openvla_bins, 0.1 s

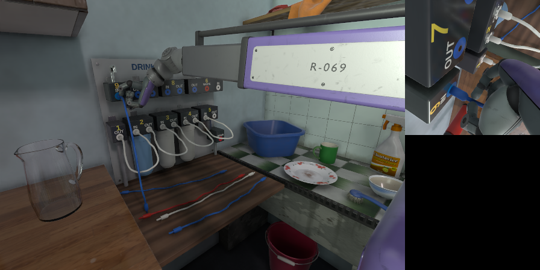R -292 -130 649, -98 11 -17, 2 89 47, 0, tips 18 39 103, 20 58 103, 7 34 79, -8 29 71, -17 31 61. Base. Camera 462, -3 -95 -31

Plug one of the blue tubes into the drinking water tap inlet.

128 128 128 128 128 128 31 128 127 128 128 129 128 128 128 129 128 128 128 128 128 128 128 128 128
